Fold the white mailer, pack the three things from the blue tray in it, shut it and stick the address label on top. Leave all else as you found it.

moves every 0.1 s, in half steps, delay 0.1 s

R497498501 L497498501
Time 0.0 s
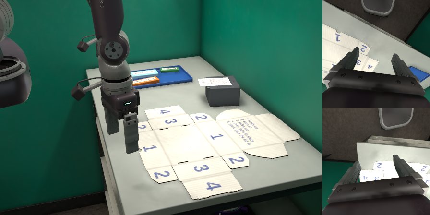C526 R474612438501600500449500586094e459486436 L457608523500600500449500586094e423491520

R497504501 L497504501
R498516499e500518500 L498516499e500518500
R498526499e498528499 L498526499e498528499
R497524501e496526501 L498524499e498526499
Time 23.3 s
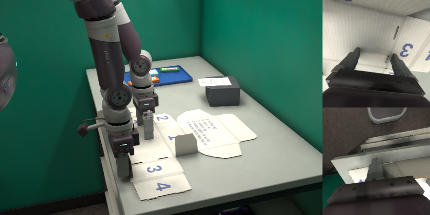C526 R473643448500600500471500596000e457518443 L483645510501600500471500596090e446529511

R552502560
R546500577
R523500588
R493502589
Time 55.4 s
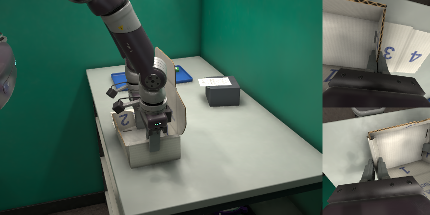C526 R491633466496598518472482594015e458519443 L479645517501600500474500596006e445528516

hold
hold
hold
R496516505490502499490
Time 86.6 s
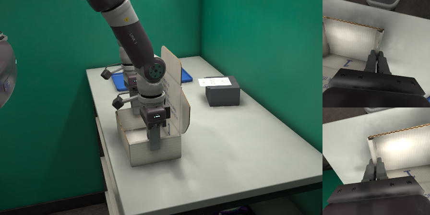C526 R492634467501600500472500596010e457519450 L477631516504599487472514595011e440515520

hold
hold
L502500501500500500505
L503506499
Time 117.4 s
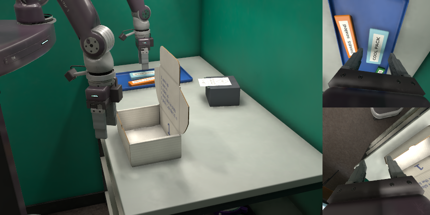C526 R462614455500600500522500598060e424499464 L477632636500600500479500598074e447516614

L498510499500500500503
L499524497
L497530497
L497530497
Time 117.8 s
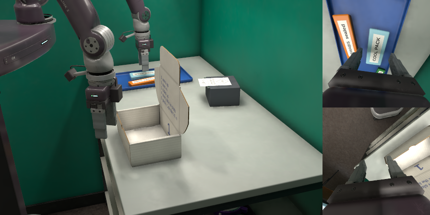C526 R462614455500600500522500598060e424499465 L477634636500600500479500598077e448519614

L498528499
L498528499
L498522499
L498512499
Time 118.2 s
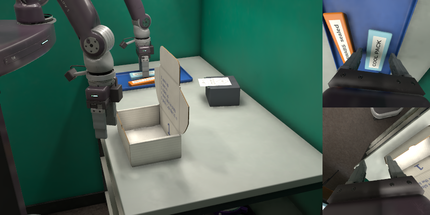C526 R462614455500600500522500598060e424499465 L477641636500600500479500598077e449525615

L496504499
hold
hold
L499498497500498500495
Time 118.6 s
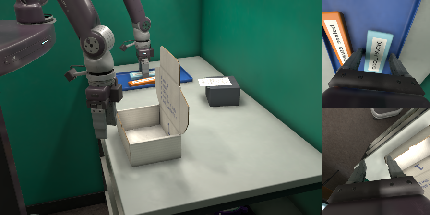C526 R462614455500600500522500598060e424499465 L477644636500600500479500598077e449526616

hold
L498498499500500500495
L498496499
L498496499500500500495
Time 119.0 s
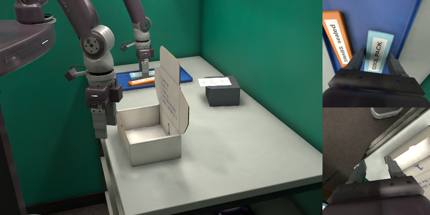C526 R462614455500600500522500598060e424499465 L477644636500600500478500598067e449527615

hold
L498498499501500498495
hold
L498498499500500500495
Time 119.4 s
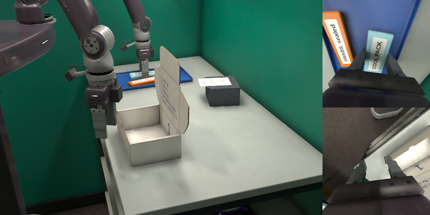C526 R462614455500600500522500598060e424499465 L477644636500600500478500598058e449526616

hold
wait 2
L498484499
L499468497
L498448489500504500500
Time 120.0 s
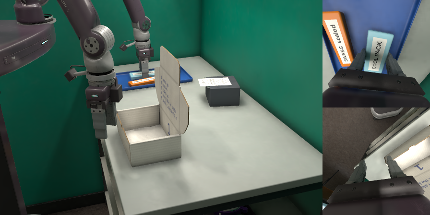C526 R462614455500600500522500598060e424499465 L477643636500600500478500598058e449526615

L498434474500508500500
L499442441500516500500
L499460409499526502500
L501474392499530502500
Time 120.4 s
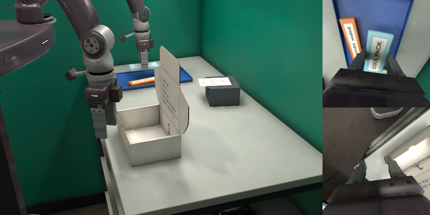C526 R462614455500600500522501598060e424499464 L477632630501600501484500599058e448514610

L500478388498532499500
L500480388498532499500
L498480387497532501500
L500480388497532501500
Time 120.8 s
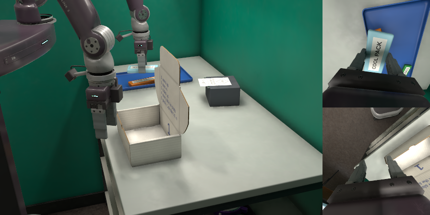C526 R462614455500600500522500598060e424499465 L478627607500600501507499600058e451507596

L500482388498532499500
L500482388498532499500
L500480388498532499500
L497482389499532502500
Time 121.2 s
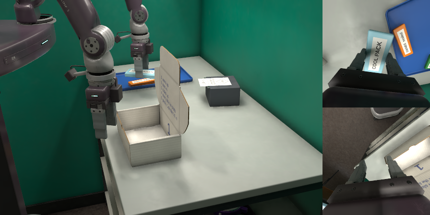C526 R462614455500600500522500598060e424498465 L478624586500600501528499596058e452502579

L494484388499532502500
L485486387498534499500
L476488390498534499500
L466492394498532499500
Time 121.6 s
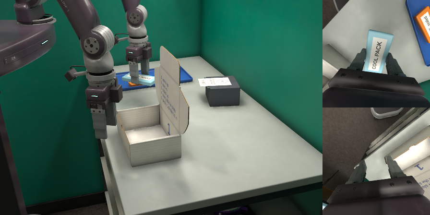C526 R462614455500600500522500598060e424498465 L477620559500600501552499585058e451499563

L462496394497532501500
L469498392497534501500
L480498392497534501500
L501498391498534499500
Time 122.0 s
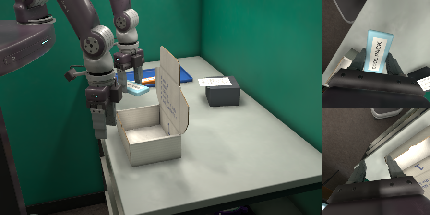C526 R462614455500600500522500598060e424498465 L471620540500600501569499573058e446498547

L521500393498534499500
L536500394497532501500
L542500396497532501500
L544498397498532499500
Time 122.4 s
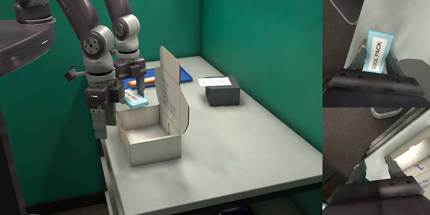C526 R462614455500600500522500598060e424498465 L472620517500600501585500553058e444503534

L541498404499530497500
L532500424498524499500
L522500448498516499500
L511498474498508499500
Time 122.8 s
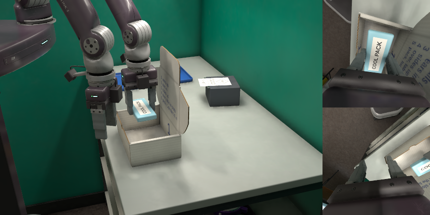C526 R462614455500600500522500598060e424498465 L481619496500600501594500533058e445512525

hold
hold
hold
hold
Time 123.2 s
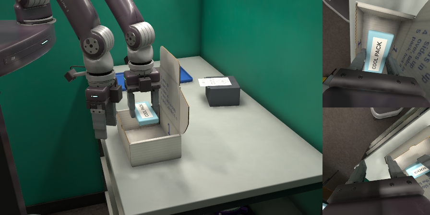C526 R462614455500600500522500598060e424498465 L483620491500600500596500528058e445514523

hold
L499498502
L501498504
hold
L499498504
hold
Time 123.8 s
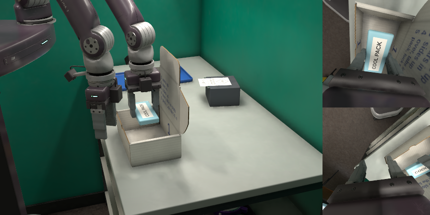C526 R462614455500600500522500598060e424498465 L484620491500600500596500528058e446514523

hold
L497520501
L497544501
L497570501
L499580502499500497500
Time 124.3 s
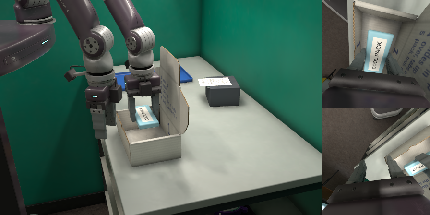C526 R462614455500600500522500598060e424498465 L483623491499600500596501528058e447518522

L499572504
L497554501
L497536501
L497524503
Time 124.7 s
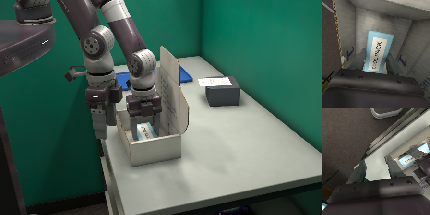C526 R462614455500600500522500598060e424498465 L484639491500600500596500528058e448531521

L499514502
L499510502500500500516
L499502502
hold
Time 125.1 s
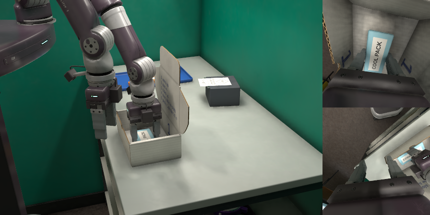C526 R462614455500600500522500598060e424498465 L484644491500600500596500528062e449535521

hold
L497498501
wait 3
L499480502
L499458502
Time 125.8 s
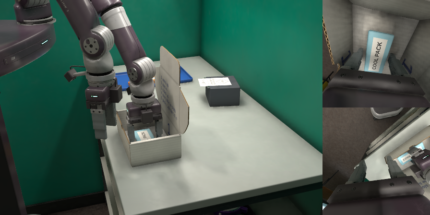C526 R462614455500600500522500598060e424498465 L483644491500600500596500528074e449535521

L499430502
L497410503500500500481
L490408516500494500500
L484422535500486500500
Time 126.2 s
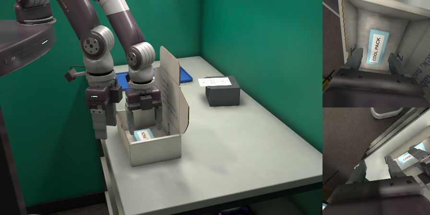C526 R462614455500600500522500598060e424498465 L483631491501600500596499528072e447523522

L475452561501476503500
L466480581501468503500
L462494588500464500500
L459496590500464500500
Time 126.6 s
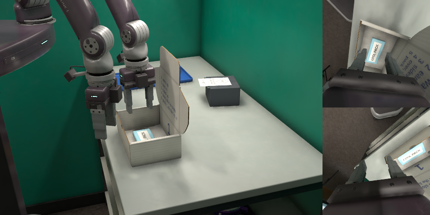C526 R462614455500600500522500598060e424498465 L480620500500600500592500540055e445508529

L461496590502464501500
L463496591501462503500
L474496590501462503500
L489496589502464501500
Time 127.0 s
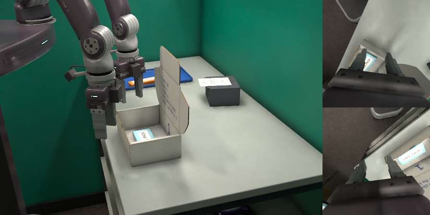C526 R462614455500600500522500598060e424498465 L471620521500600499575500566055e444501538

L508498587502464501500
L524500586500462500500
L532502587500462500500
L536502588502464501500
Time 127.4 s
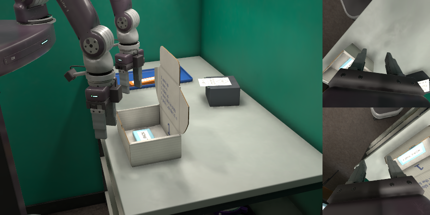C526 R462614455500600500522500598060e424499465 L472619540500600499555501583055e447498550

L531504589502464501500
L522506590503462499500
L511508592503462499500
L501508596503464499500
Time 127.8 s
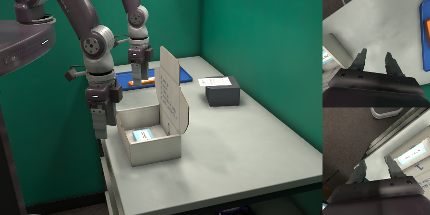C526 R462614455500600500522500598060e424498465 L479621558500600499531501595055e451500563

L497510596501464498500
L495510595500464500500
L495510595502462501500
L493512595502462501500
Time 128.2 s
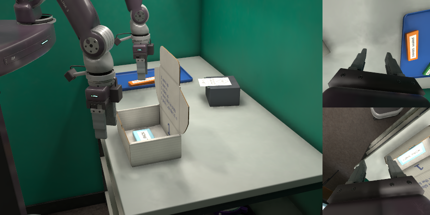C526 R462614455500600500522500598060e424498465 L479623578500600499505501600055e452502577

L493512595503464499500
L494510597503464499500
L493510595502462501500
L495510589502464501500
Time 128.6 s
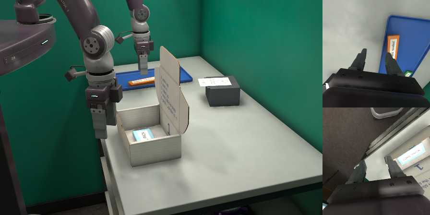C526 R462614455500600500522500598060e424498465 L478625596500600499481501598055e451505591

L495508572502472501500
L496506549503482499500
L498502525
hold
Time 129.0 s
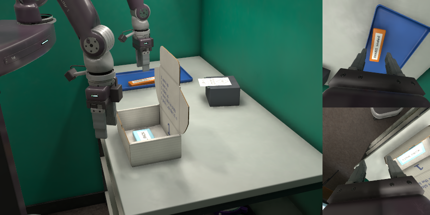C526 R462614455500600500522500598060e424499465 L478627614500600500458500591055e449508601

hold
L498498499500498500500
hold
L498498499500500500500
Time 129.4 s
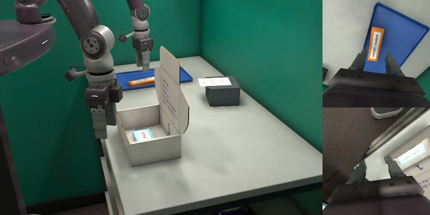C526 R462614455500600500522500598060e424499465 L478628615500600500457500590055e449508601

hold
hold
L497496497
hold
hold
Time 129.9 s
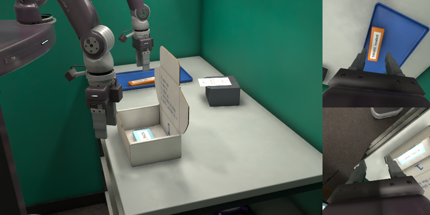C526 R462614455500600500522500598060e424499465 L478627615500600500457500590055e449508601

hold
L497514497500500500503
L497532497
L499540497
L499540497
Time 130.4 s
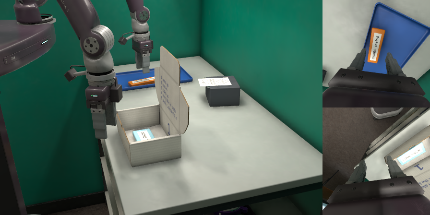C526 R462614455500600500522500598060e424499465 L477631614500600500457500590058e450511601

L497534497
L496528499
L498522499
L496516499
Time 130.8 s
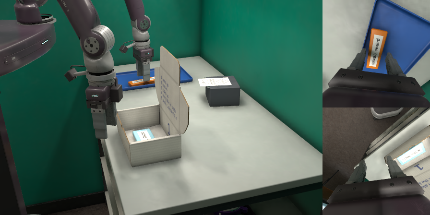C526 R462614455500600500522500598060e424498465 L478639614500600500457500590058e452518602

L498508499
hold
L497498503
L494498504
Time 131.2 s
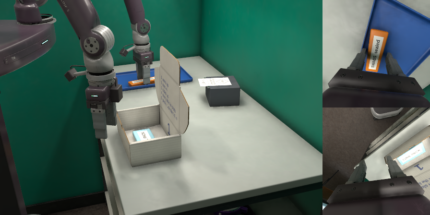C526 R462614455500600500522500598060e424498465 L477642614500600500457500590058e453520603

L494498504
L494500504
L497506503
L498512499
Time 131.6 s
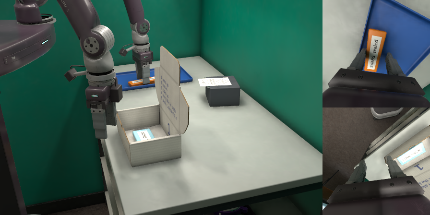C526 R462614455500600500522500598060e424498465 L477642615500600500457500590058e453521604

L498510499
hold
hold
L499498497500502500495
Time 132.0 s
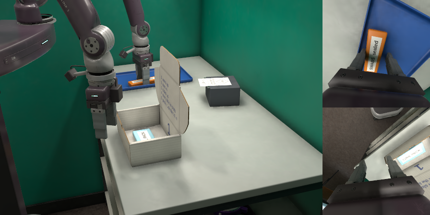C526 R462614455500600500522500598060e424499465 L477644616500600500457500590058e453523604

hold
L498498499500500500495
hold
L498498499500500500495
